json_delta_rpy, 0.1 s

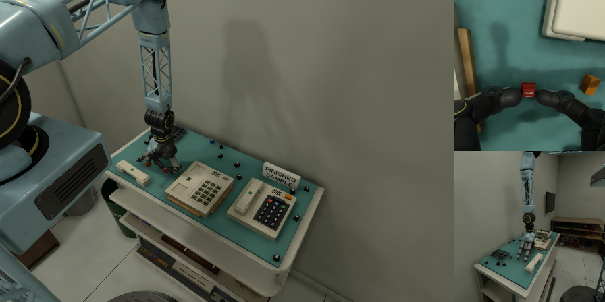R 578 76 29, 0 6 -100, 15 99 6, 18, tips 0 -22 158, 30 123 159, 0 19 160, -30 123 159. Base. Camera -98 -452 896, 69 25 -68, 37 -93 3

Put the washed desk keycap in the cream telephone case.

{"arm": {"grip": 0.09, "thumb": {"thumb_x": 0.0, "thumb_y": 4.2, "thumb_z": 0.1}, "middle": {"middle_x": 0.0, "middle_y": -2.5, "middle_z": 0.1}}}
